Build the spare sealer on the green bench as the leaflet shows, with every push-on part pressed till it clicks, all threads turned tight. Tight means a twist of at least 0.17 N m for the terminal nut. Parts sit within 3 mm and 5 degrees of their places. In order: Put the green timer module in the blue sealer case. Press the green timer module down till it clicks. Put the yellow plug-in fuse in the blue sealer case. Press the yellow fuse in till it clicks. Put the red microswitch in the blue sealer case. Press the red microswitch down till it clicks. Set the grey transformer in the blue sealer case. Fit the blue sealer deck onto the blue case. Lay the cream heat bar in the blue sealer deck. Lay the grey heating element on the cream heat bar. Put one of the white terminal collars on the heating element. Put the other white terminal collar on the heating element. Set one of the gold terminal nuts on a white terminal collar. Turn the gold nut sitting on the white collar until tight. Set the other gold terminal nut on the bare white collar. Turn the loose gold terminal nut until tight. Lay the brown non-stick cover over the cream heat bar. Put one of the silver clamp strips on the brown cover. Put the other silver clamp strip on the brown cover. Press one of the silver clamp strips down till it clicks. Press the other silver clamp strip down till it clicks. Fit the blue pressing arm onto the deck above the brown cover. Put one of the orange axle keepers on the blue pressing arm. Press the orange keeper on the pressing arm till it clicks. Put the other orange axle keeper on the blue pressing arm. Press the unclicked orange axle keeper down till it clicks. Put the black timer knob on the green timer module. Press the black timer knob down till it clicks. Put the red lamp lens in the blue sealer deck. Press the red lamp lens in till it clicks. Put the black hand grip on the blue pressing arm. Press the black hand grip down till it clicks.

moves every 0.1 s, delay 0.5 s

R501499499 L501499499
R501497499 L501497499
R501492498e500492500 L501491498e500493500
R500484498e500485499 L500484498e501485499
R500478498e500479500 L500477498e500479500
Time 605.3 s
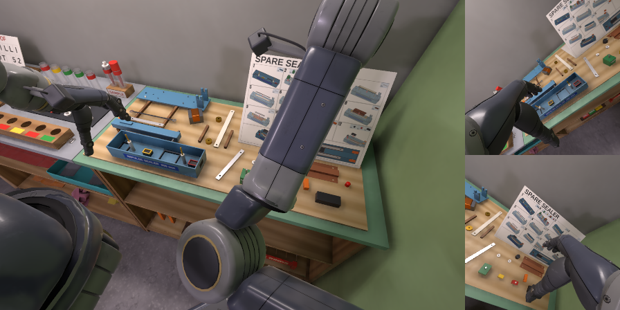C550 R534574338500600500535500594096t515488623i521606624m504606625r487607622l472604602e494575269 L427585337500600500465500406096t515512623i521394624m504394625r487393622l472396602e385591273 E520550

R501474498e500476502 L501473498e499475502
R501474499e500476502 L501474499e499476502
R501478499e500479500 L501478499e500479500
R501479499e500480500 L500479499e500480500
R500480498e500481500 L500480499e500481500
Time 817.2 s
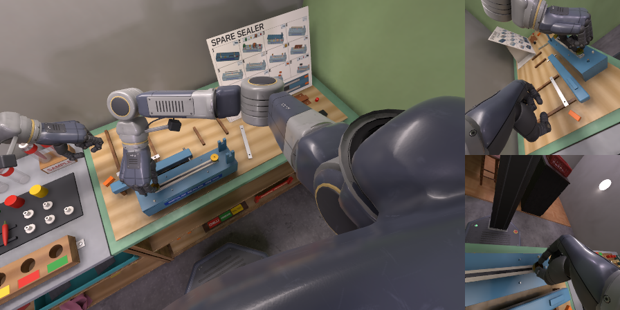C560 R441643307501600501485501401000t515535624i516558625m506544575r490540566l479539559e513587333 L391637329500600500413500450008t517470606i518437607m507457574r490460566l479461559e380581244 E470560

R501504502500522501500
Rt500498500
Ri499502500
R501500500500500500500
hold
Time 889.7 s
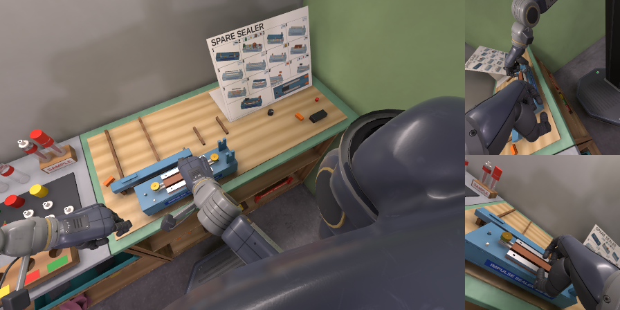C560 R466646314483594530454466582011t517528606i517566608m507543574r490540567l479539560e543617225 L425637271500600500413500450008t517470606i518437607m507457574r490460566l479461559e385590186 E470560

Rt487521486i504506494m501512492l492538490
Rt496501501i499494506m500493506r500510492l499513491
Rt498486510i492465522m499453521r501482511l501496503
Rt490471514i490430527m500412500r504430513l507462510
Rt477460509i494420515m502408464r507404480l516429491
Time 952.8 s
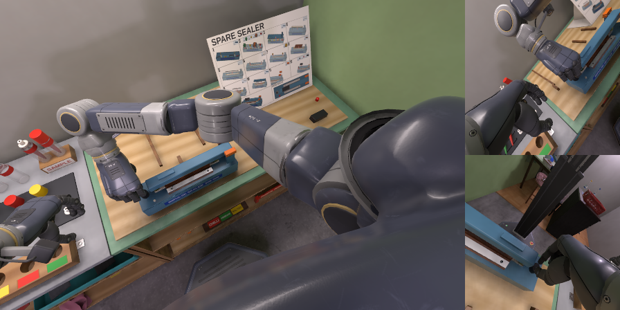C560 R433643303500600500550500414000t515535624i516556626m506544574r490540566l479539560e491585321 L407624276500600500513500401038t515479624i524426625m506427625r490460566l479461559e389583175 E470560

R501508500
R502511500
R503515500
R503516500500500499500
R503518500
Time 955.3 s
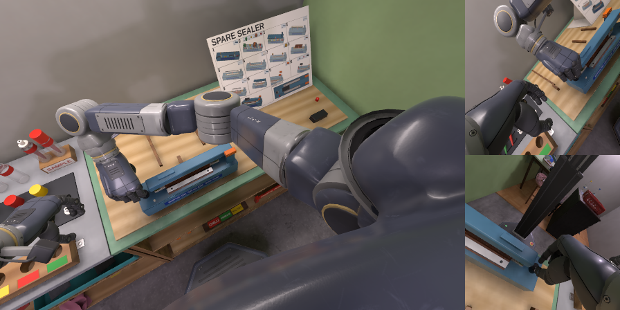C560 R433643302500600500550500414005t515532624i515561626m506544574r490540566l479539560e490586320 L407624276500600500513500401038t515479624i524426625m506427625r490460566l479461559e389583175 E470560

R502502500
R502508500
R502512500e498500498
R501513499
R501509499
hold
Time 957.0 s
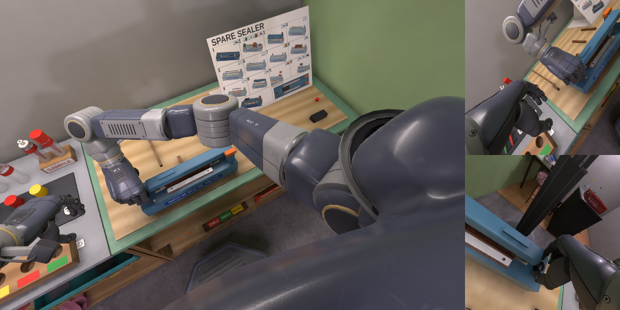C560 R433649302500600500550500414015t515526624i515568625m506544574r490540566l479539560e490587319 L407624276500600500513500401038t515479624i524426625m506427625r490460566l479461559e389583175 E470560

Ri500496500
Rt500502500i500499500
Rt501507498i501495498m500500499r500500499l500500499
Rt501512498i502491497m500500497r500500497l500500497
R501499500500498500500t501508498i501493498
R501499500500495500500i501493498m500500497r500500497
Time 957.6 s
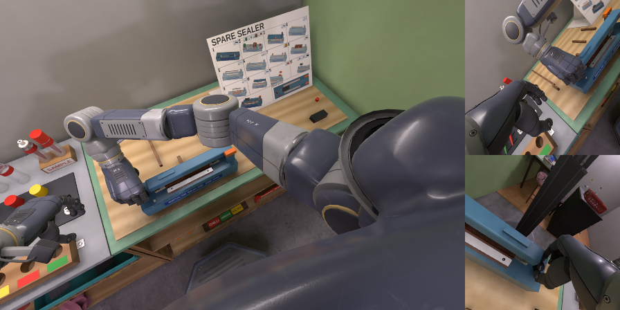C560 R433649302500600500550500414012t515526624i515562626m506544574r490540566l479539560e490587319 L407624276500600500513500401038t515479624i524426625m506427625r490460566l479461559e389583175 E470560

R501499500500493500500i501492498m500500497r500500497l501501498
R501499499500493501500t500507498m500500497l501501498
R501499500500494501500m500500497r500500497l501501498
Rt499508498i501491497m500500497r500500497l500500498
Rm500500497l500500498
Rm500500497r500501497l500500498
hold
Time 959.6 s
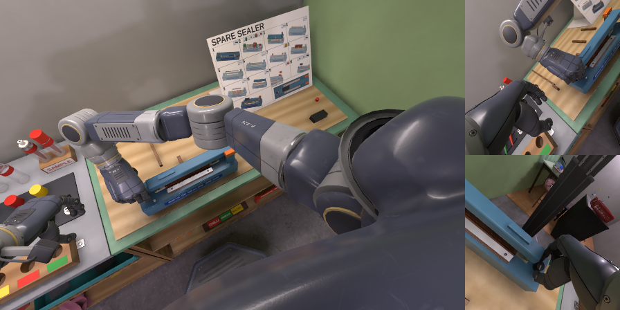C560 R433649303500600500560500420014t516526624i516566626m507544567r491540559l479540554e488586317 L407624276500600500513500401038t515479624i524426625m506427625r490460566l479461559e389583175 E470560

R502460499i499500500m500500502r500500502
R509458505500504500500r500500502l500500501e510484517
R521462514500510501500m500500501e527482530
R534473524499517502500m500500501l500501501e547486538
R545488531498523502500r500501501e563500535
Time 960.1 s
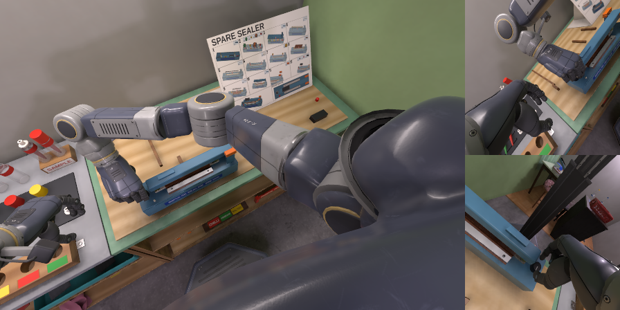C560 R433644302500600500560500420015t515526624i516568626m506545571r490540563l479538558e488585318 L407624276500600500513500401038t515479624i524426625m506427625r490460566l479461559e389583175 E470560

R551497534498525503500m500499501e572512526
R551500534498526503500e574516515
R550500534499526503500m500499501e572515506
R550500534499526503500e570514498
R550500535500526503500e567513491
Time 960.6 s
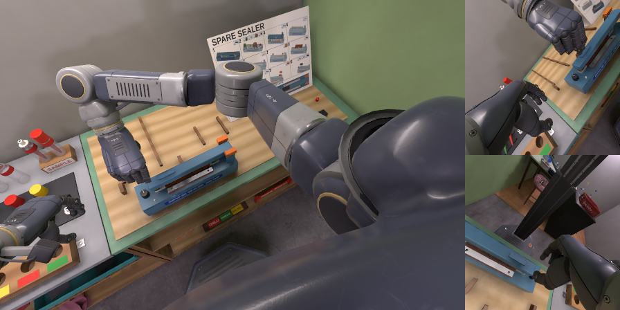C560 R443625310497600500544501410015t515525624i515568626m506544573r490540565l479539559e501577331 L407624276501600500513500401038t515479624i524426625m506427625r490460566l479461559e389583175 E470560

R550499535501526503500e562511485
R550500534501526503500e557509480
R550500534501526503500e552508476
R550500534501526503500e545508474
R549499534502526503500e539506473
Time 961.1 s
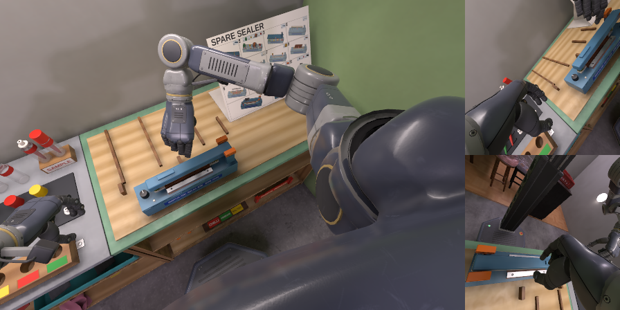C560 R470625329491600500496500400015t515525624i515568626m506543574r490540566l479539559e540584338 L407624276500600500513500401038t515479624i524426625m506427625r490460566l479461559e388583175 E470560

R549500534502526503500e533505473
R549500534502526502500e528504474
R549500533503526502500e524503476
R548499533503526502500e520502478
R548499533503526501500e516501481
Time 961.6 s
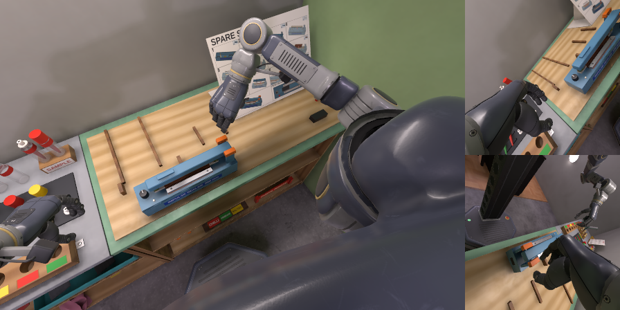C560 R496625348486599508448500415015t515525624i515568626m506543574r490540566l479539559e571590326 L407624276500600500513500401038t515479624i524426625m506427625r490460566l479461559e388583175 E470560

R548500534504526501500e510504483
R547500534504526501500
R547500533504525500500
R547499533504526500500
R547499533504526500500e507496495
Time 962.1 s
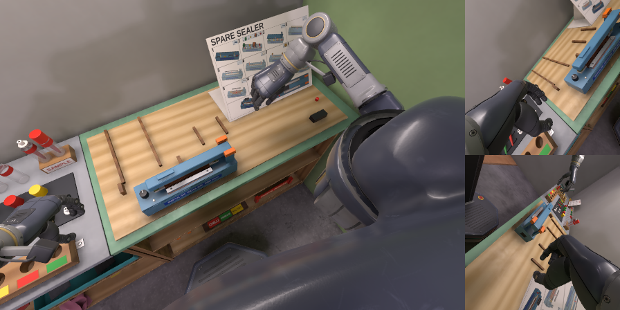C560 R523625368488598519413499450015t515525624i515568626m506543574r490540566l479539559e586592312 L407624276500600500513500401038t515479624i524426625m506427625r490460566l479461559e388583175 E470560

R547502533504526499500e506495497
R546506533504525499500e503496500
R542513531504523499500
R537522528504521498500
R530531523503518498500
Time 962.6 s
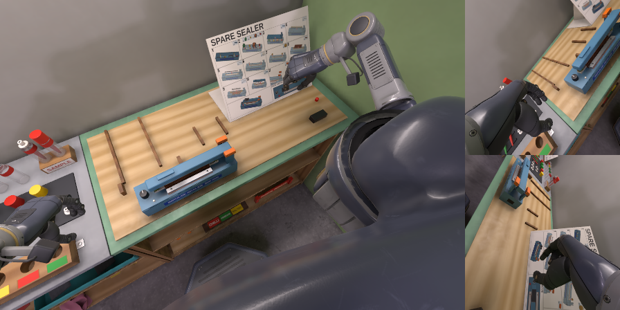C560 R550625387499596528400499498015t515525624i515568626m506543574r490540566l479539559e590594304 L407624276500600500513500401038t515479624i524426625m506427625r490460566l479461559e388583175 E470560

R525537519502515499500
R520540516502512499500
R516543513502509498500e488508507
R512540510502507499500e489506508
R510533508502506499500
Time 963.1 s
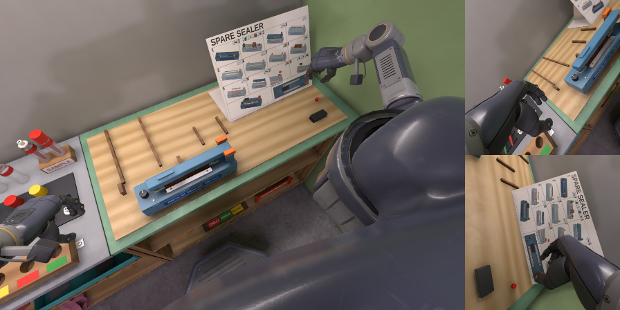C560 R574633404514594531409500540015t515525624i515568626m506543574r490540566l479539559e591593305 L407624276500600500513500401038t515479624i524426625m506427625r490460566l479461559e388583175 E470560

R506522505501504499500
R502509501
hold
hold
hold
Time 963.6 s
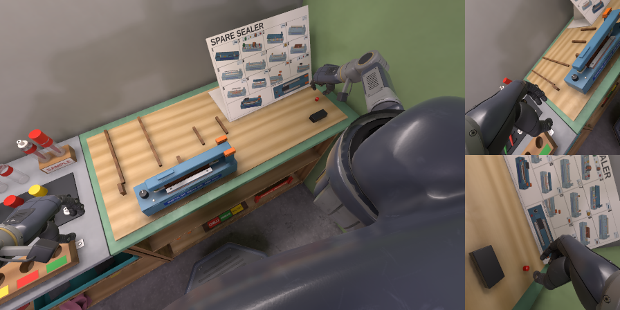C560 R585655412521593530418500558015t515525624i515568626m506543574r490540566l479539559e585597308 L407624276500600500513500401038t515479624i524426625m506427625r490460566l479461559e388583175 E470560

hold
R498498500
hold
R499498499
hold
hold
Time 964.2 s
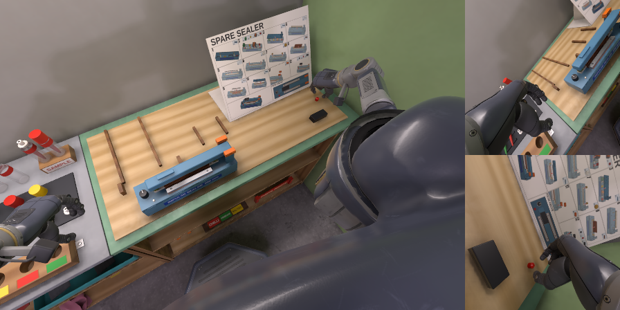C560 R586659413522593530420500560015t515525624i515568626m506543574r490540566l479539559e582598310 L407624276500600500513500401038t515479624i524426625m506427625r490460566l479461559e388583175 E470560

R500507498500501500500t499501500
R501514498
R501514499t500501500
R500510499
hold
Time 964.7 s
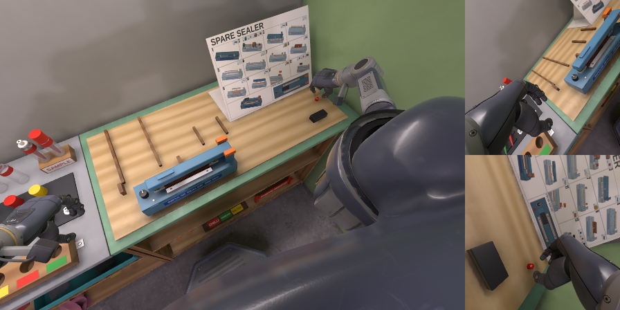C560 R586659413523593530420500560015t515525624i515568626m506543574r490540566l479539559e582598310 L407624276500600500513500401038t515479624i524426625m506427625r490460566l479461559e388583175 E470560

hold
hold
hold
Rt500503500i500495500
R500500499t500504500i501494500
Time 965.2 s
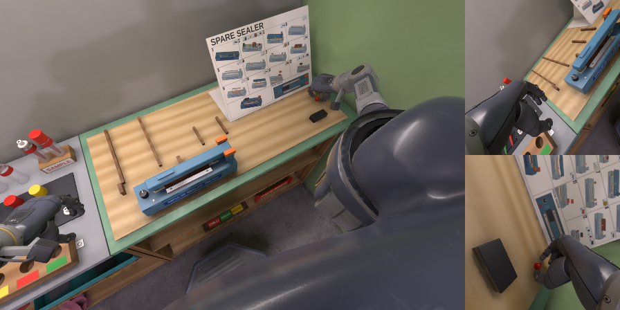C560 R586665412523593530420500560014t515526624i515568626m506543574r490540566l479539559e580599311 L407624276500600500513500401038t515479624i524426625m506427625r490460566l479461559e388583175 E470560

Rt500504500i501494500
Rt500504500i501493500
Rt500503500i501493499
Rt500503500i501493499
Rt500504500i501493499
Rt500503499i500496499
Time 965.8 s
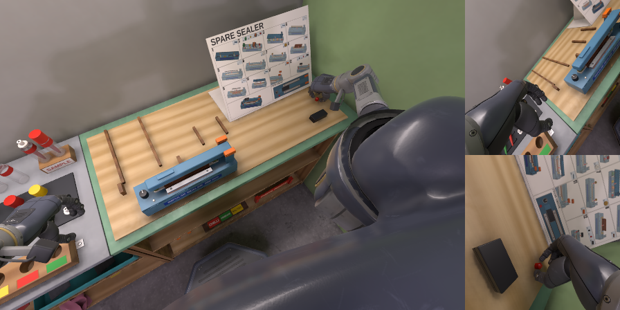C560 R586665413523593530420500560009t515529624i515564626m506543574r490540566l479539559e580599311 L407624276500600500513500401038t515479624i524426625m506427625r490460566l479461559e388583175 E470560

Rt501507498i501492497m500500498r500500498l500500498
Rt501511496i502488495m500500497r500500497l501500497
Rt501509497i502491497
R500499499t500505498i501495498m500500497r500500497l501501497e496502501
Rt500504499i500496499m500500497r500500497e491506502
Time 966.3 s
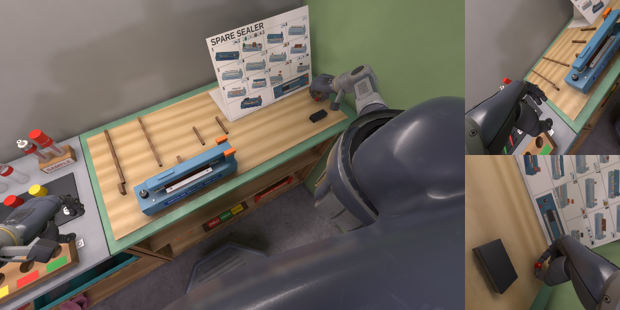C560 R586665413523593530420500560003t515532625i516558626m506543574r490540566l479539559e580599311 L407624276500600500513500401038t515479624i524426625m506427625r490460566l479461559e388583175 E470560

R500499499m500500497l500500498e488508502
Rm500500497r500501498l500500498e488508503
Re488508503
Re488507504
Re488506504
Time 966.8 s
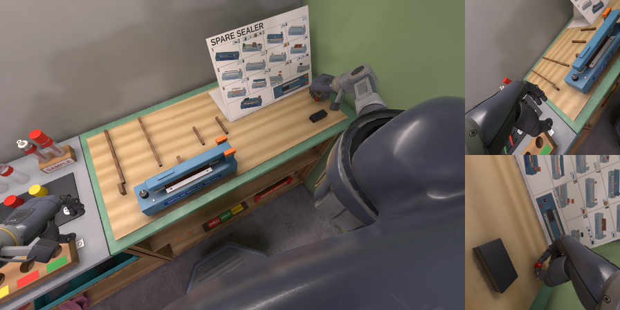C560 R586665412523593530420500560003t515532624i516557625m507543570r490540562l479540556e579600311 L407624276500600500513500401038t515479624i524426625m506427625r490460566l479461559e388583175 E470560

Re488505505
Re487504505
Re487503506
Re488502506
Re488502506
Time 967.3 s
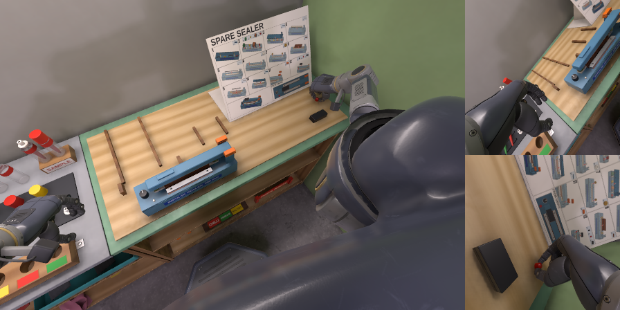C560 R586665412523593530420500560003t515532624i516557626m507544567r490541560l479540553e573604313 L407624276500600500513500401038t515479624i524426625m506427625r490460566l479461559e388583175 E470560

Re488501507
Re488500507
Re488499508
R500498499e488498508
R500491499e491500504
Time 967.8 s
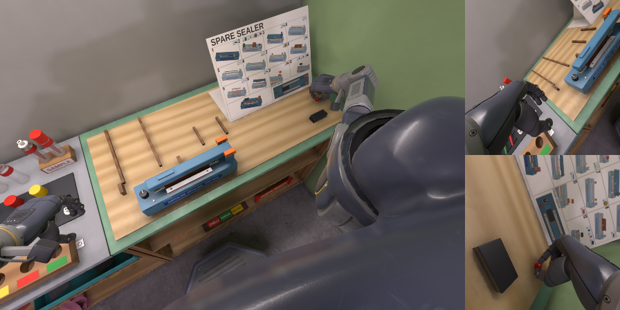C560 R586665412523593530420500560003t515532624i516557626m507544567r490541560l479540553e566606315 L407624276500600500513500401038t515479624i524426625m506427625r490460566l479461559e388583175 E470560

R499481497e494503500
R495474486500499500500
R490470473
R486470463500498500500t501506498i501495498
R483470459500497500500t501507498i501494498m500501499r499501499l500501500
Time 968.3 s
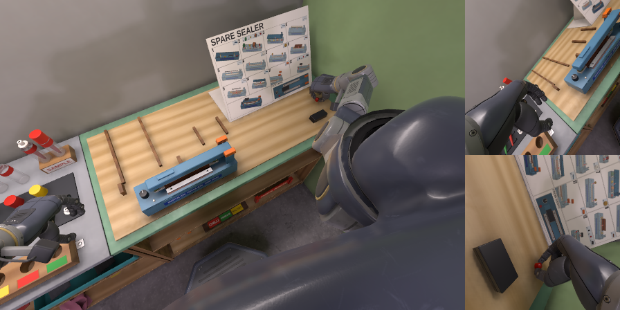C560 R586664412522593530420500560003t515532624i516557626m507544567r490541560l479540553e560606319 L407624276500600500513500401038t515479624i524426625m506427625r490460566l479461559e388583175 E470560

R482472457500497501500t501508498i501492497m500501498r499501498l500501499
R481474457500497501500t501509498i501491497m500500497
R478476457499496500500t501510498i502490497m500500497r500501498l500501498
R474479457499495500500t501510497r500501498
R469483458500495501500i502490496
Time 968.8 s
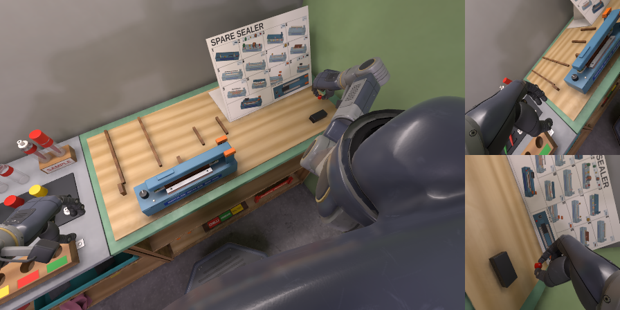C560 R581650400522592531419500558003t515532624i516557625m507544567r490541560l479540553e553615312 L407624276500600500513500401038t515479624i524426625m506427625r490460566l479461559e388583175 E470560

R466487460500494501500m500501499
R463491462499493501500
R460495463499493501500
R458498465499492501500
R458500466500492501500
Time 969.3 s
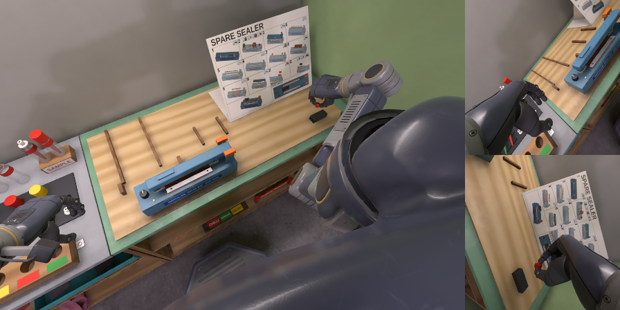C560 R569637377521592532415501553002t515533624i516557626m507544564r490543557l478542551e546625298 L407624276500600500513500401038t515479624i524426625m506427625r490460566l479461559e388583175 E470560

R458500466500492501500
R458500466500492500500
R459500467500492500500
R459500467499493501500i501491497
R459500466499493501500t502508498i501493498
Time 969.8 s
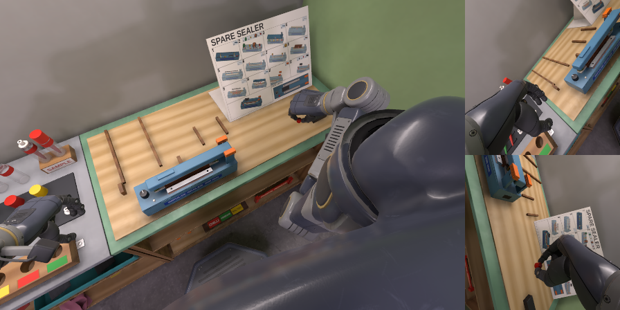C560 R548634357516593534409500542003t515533624i517557625m507545563r490543556l478542551e539630281 L407624276500600500513500401038t515479624i524426625m506427625r490460566l479461559e388583175 E470560

R460500466500492501500t501504499i500496499
R460500467500492501500i500496499m500499502r500500501l501499501
R460499467500493500500m500499503r500499502l501499502
R460499466500493500500
R460500466500492501500
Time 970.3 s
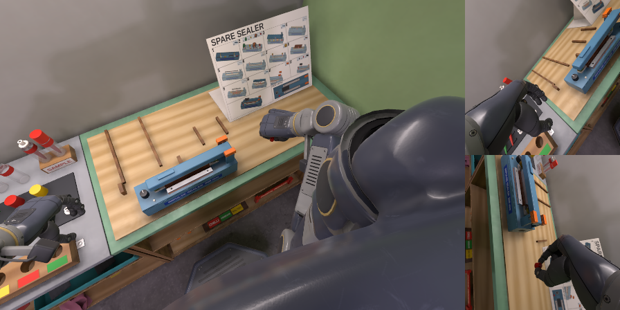C560 R524634339511593536404500529003t515533624i516557625m507545563r490543556l478542551e534631260 L407624276500600500513500401038t515479624i524426625m506427625r490460566l479461559e388583175 E470560

R459500467500492501500e515492482
R459500467500493501500
R460500467500493500500
R460500466500492500500
R460500467500492501500
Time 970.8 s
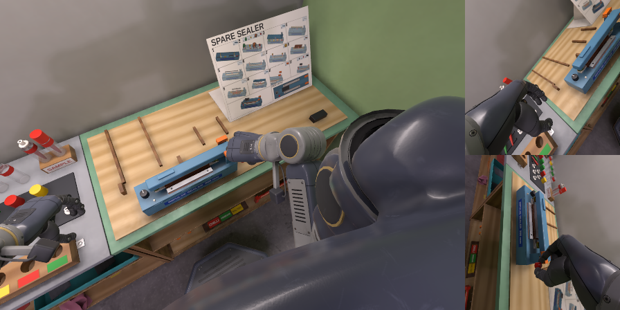C560 R501634321506593537401501515003t516533624i516558626m507544565r490542558l479541553e538626241 L407624276500600500513500401038t515479624i524426625m506427625r490460566l479461559e388583175 E470560

R460499467500492501500
R459500468499492500500
R458502470499492500500
R457506478500492501500
R457510488500492501500t500504499i501493498m500500501r500500501
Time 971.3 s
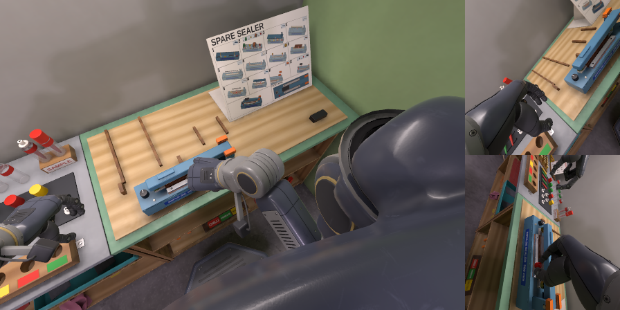C560 R478634303501593538400501500003t516533624i516558626m507544566r490542559l479541553e547624238 L407624276500600500513500401038t515479624i524426625m506427625r490460566l479461559e388583175 E470560

R461515502499492501500t500506499i501492498r500501500
R467519516499493501500t500507498i502491497m500500499r500501499l500500499
R476518523499495501500t500509497m500500498r500501498
R484515524499496501500t501510497i502490497m500500497r500500498l500501498
R492509516t501511497r500500498
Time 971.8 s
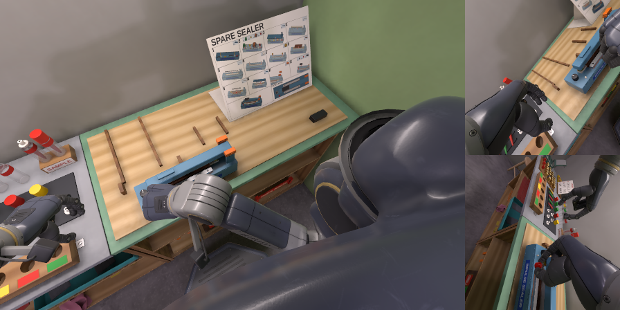C560 R454636289495592538401501486003t516533624i516558626m507544566r490542559l479541553e545630259 L407624276500600500513500401038t515479624i524426625m506427625r490460566l479461559e388583175 E470560

Rt501508498i501492497m500501498
Rt501507498
Rt500503499i500496498
Ri500496499m500499502r500500501l500499501
Rm500499503r500499502l500499502
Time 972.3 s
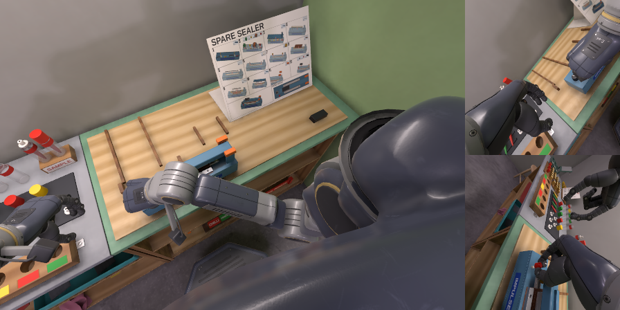C560 R440645297492593536403501475003t515533624i517557626m507544564r490543557l478541552e537631278 L407624276500600500513500401038t515479624i524426625m506427625r490460566l479461559e388583175 E470560

R502500500
R503500500
hold
hold
R501503500t501504499m500500501r500500501l501500501
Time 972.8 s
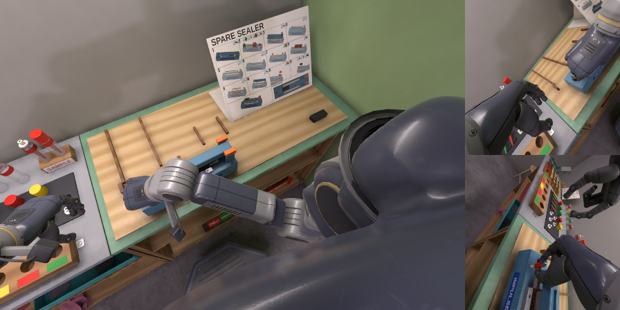C560 R439645298491593536403500475004t515532624i516558625m507545564r490543557l478541551e537631279 L407624276500600500513500401038t515479624i524426625m506427625r490460566l479461559e388583175 E470560

R501506500501500500500
R501506500
R501505500
R502503500
R502501500
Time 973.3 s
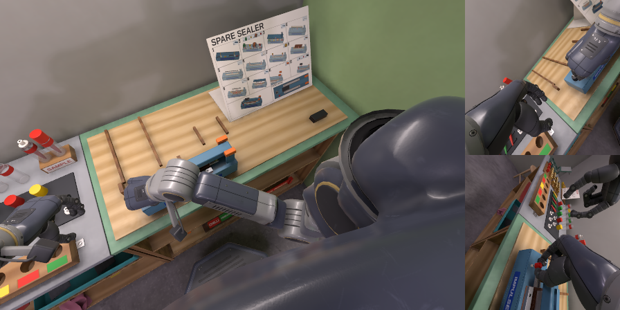C560 R440645298491593536403500475003t515532624i516558626m507544566r490542558l478541553e537631278 L407624276500600500513500401038t515479624i524426625m506427625r490460566l479461559e388583175 E470560

hold
hold
R501501500
R501503499
hold
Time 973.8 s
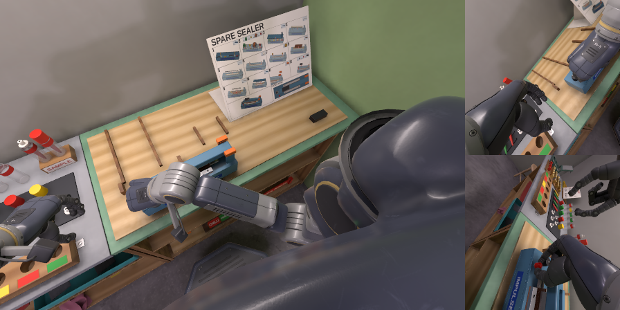C560 R440648298491593537403500475003t516532624i516558626m507544566r490542559l479541554e538631276 L407624276500600500513500401038t515479624i524426625m506427625r490460566l479461559e388583175 E470560

hold
Rt500504499
hold
Rt500503499i500497499
Rt500501500i500499500
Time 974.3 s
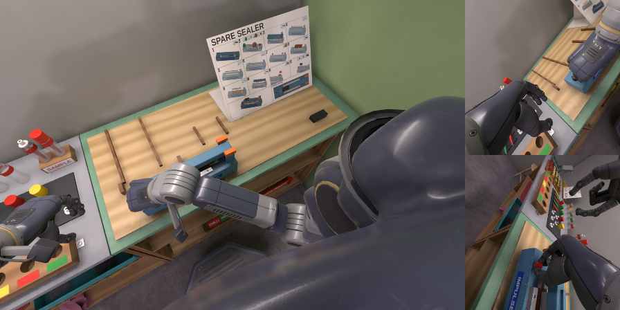C560 R440649298491593537403500475003t516532624i516558626m507544566r490542559l479541554e538631275 L407624276500600500513500401038t515479624i524426625m506427625r490460566l479461559e388583175 E470560

R501500500t500499500i500501500
Rt500498500i500502500
Rt500497500i500503500
hold
Ri499505500m500500502r500500501l500500501
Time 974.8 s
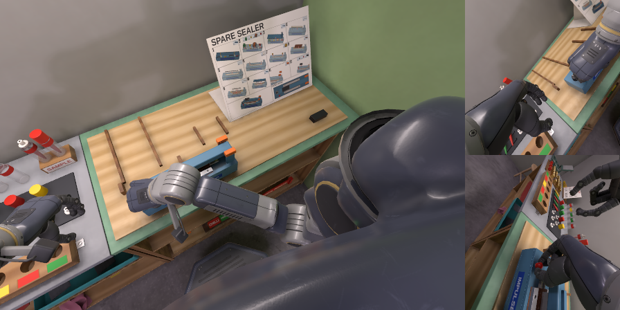C560 R440649298491593537403500475003t515532624i516558626m507544566r490542559l479541554e538631275 L407624276500600500513500401038t515479624i524426625m506427625r490460566l479461559e388583175 E470560

Rt500501500r500499503
Ri499502499m499501503r500498503l500499502
Rm499500502r500498503
R501498500m500500502r500499503l500500502
R501494500m500500502l500500502
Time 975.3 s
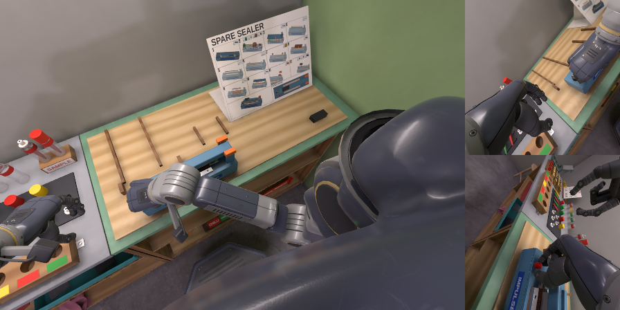C560 R440649298491593537403500475008t515529624i516561626m507544567r490542559l479541554e538631275 L407624276500600500513500401038t515479624i524426625m506427625r490460566l479461559e388583175 E470560

R502490499m500500502r500500502
R502489499m500500502l500500502
R501489500m500500502r500501501
R501493500
Rm500500501l501499501
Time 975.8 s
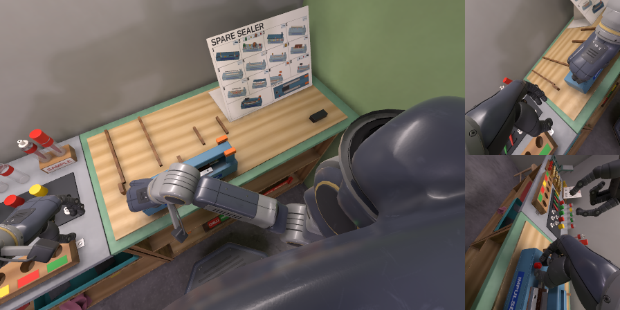C560 R440649298491593537403500475008t515530624i515563625m506545570r490540564l478540556e538631275 L407624276500600500513500401038t515479624i524426625m506427625r490460566l479461559e388583175 E470560

Rm500499501
hold
Rt499503500i500497500m500499501
Rt500504500
Ri501496500
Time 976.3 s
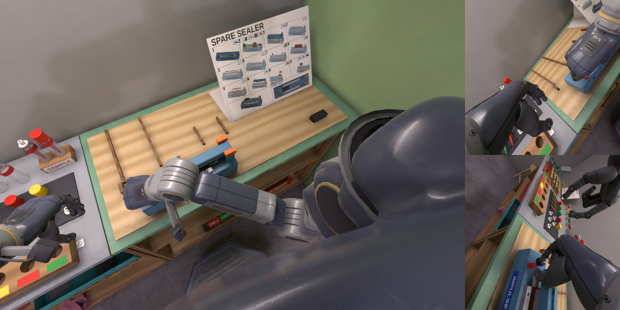C560 R440644298491593537403500475008t515530624i515564625m507544574r490540566l479539559e536631279 L407624276500600500513500401038t515479624i524426625m506427625r490460566l479461559e388583175 E470560

Rt500503500i500496500
Rt500503500
Ri500496500
Rt500503500i501496500
Rt500503500i501496500
Rt500503500i501496500
Rt500503500i500496500
Rt500503500i500496500
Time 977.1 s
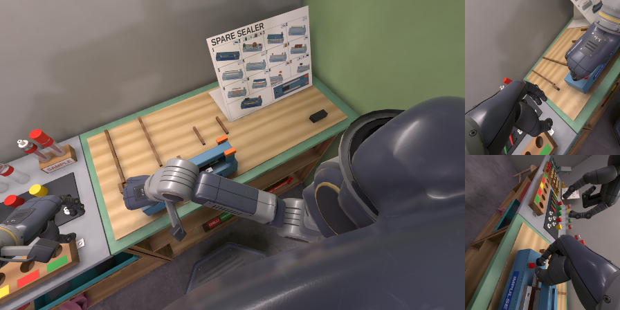C560 R440644298491593537403500475001t515535624i516559625m507543574r490540566l479539559e536631279 L407624276500600500513500401038t515479624i524426625m506427625r490460566l479461559e388583175 E470560

Rt500503500
R501500500t500501500
R501504500t500506498i501493498m500500499r500500499l500500499
R501508499t500505498i501494498m500500497r500500497l500500498
R502510499l500500497
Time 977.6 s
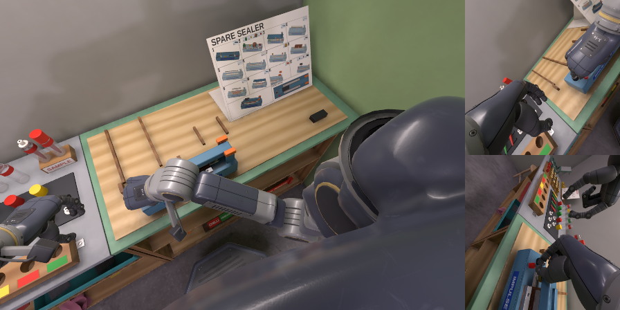C560 R440644298491593537403500475000t515539624i517553625m507543574r490540566l479539559e536631279 L407624276500600500513500401038t515479624i524426625m506427625r490460566l479461559e388583175 E470560

R502510499m500500497r500500497
R503513500t501507499l500501499
R504518500t501509498i501495498
R505519500t502513497i502491497m500500498r499501498l500501499
R505521501t502510497i501493497m500500497l500500498
